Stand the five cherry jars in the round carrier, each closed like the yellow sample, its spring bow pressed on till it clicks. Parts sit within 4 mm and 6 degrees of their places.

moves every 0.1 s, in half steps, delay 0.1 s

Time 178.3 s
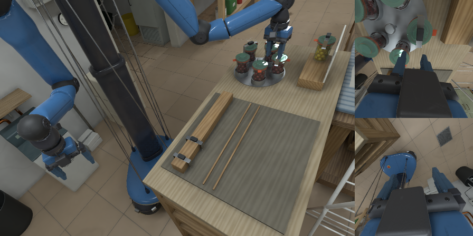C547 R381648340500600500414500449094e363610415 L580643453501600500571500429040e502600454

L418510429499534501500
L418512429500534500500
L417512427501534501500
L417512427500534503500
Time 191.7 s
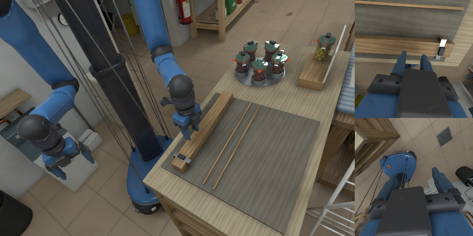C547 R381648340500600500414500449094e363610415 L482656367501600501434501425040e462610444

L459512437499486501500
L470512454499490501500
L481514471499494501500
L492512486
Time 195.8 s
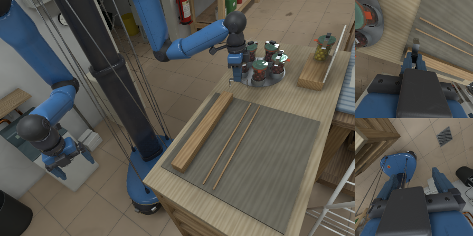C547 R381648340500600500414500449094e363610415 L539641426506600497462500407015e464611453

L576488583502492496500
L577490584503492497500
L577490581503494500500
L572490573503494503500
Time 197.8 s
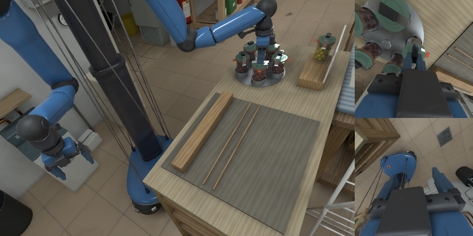C547 R380648340500600500414500449094e363609415 L569647457501600500471500404015e490605455

L500530500500500503500
hold
L499520499
L499510499
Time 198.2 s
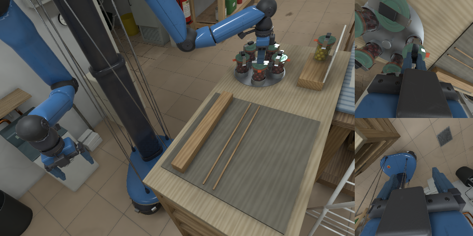C547 R380648340500600500414500449094e363609415 L569648457501600500471500404015e491605455

L499500499
L499494499
L497490500
L497488500
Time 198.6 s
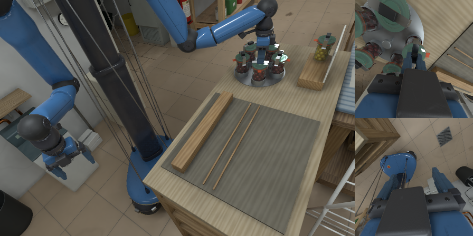C547 R381648340500600500414500449094e363610415 L569647456500600500471500404015e490606455

hold
hold
hold
hold
L500502500
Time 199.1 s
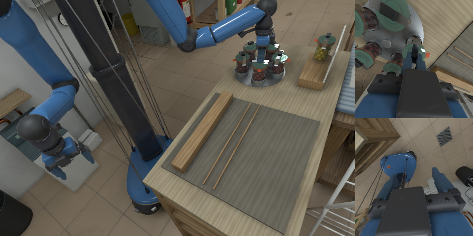C547 R381648340500600500414500449094e363610415 L569646456501600500471500404015e490605455

L500506500500500500525
L497504500500500500500
L497500500
hold
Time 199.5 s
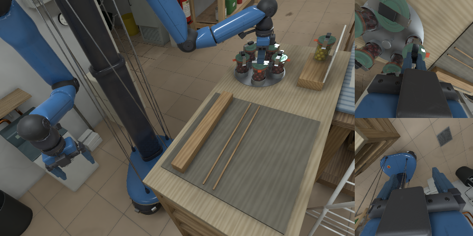C547 R381648340500600500414500449094e363610415 L569648456500600500471500404015e490605455

hold
hold
hold
hold
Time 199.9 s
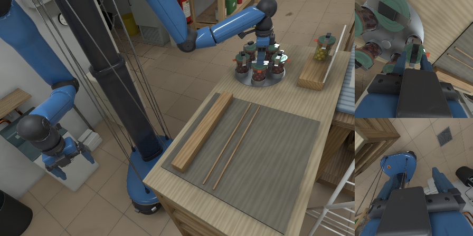C547 R381648340500600500414500449094e363610415 L568648456500600500471500404040e490605455

L497484494500500497500
L492468486499502496500
L474464458500504494500
L457470431500506494500
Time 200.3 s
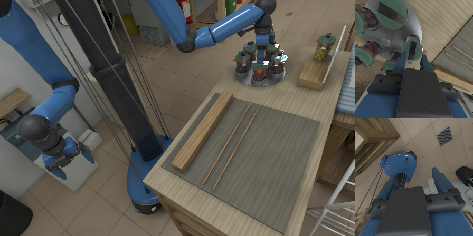C547 R381648340500600500414500449094e363610415 L567643454503600499470500405040e489606455

L444484415500510497500
L440496408499510499500
L440502405499510499500
L443504408497510500500
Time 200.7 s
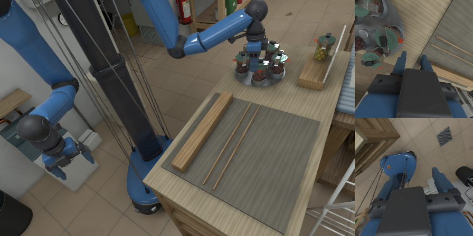C547 R381648340500600500414500449094e363610415 L555640435505600499464501407040e480609451

L448506417497508500500
L455508430497508500500
L467514451498506504500
L480518470500502506500
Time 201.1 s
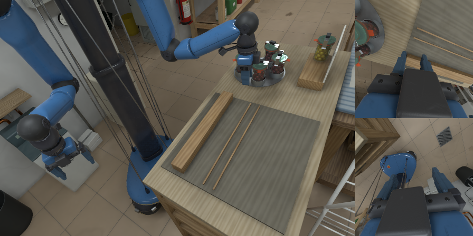C547 R381648340500600500414500449094e363610415 L544642418506600498458501409040e472610449

L492516486
L497510497
hold
hold
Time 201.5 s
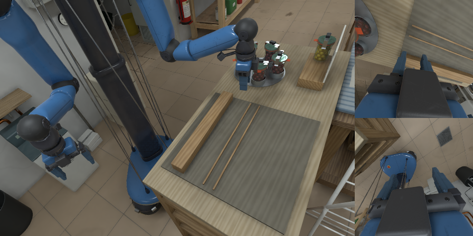C547 R381648340500600500414500449094e363610415 L542645415503600498457500409040e471610449

L500500500
hold
hold
hold
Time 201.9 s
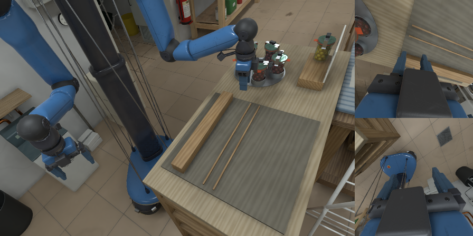C547 R381648340500600500414500449094e363610415 L542645415503600498457500409040e471610449

hold
hold
hold
